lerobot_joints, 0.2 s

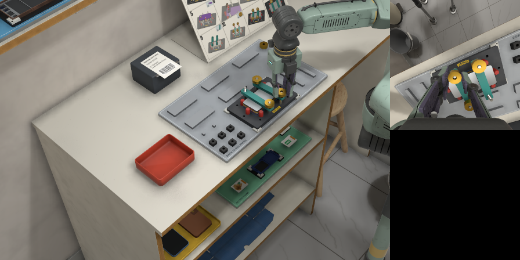R joints 74 107 -71 127 115 -94 -97, 573 -34 932, 0 0 -100, 43 90 0, 27. Torso joints 604. Base. Camera -127 984 2080, 50 -46 -73, -72 -69 -5
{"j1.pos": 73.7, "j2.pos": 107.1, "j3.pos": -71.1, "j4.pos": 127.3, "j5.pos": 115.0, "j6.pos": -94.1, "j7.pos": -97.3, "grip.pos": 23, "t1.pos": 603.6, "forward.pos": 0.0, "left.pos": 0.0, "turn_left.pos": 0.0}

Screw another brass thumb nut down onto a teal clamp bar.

{"j1.pos": 74.4, "j2.pos": 109.4, "j3.pos": -72.3, "j4.pos": 127.3, "j5.pos": 116.1, "j6.pos": -91.7, "j7.pos": -68.2, "grip.pos": 18, "t1.pos": 603.9, "forward.pos": 0.1, "left.pos": 0.0, "turn_left.pos": 0.0}
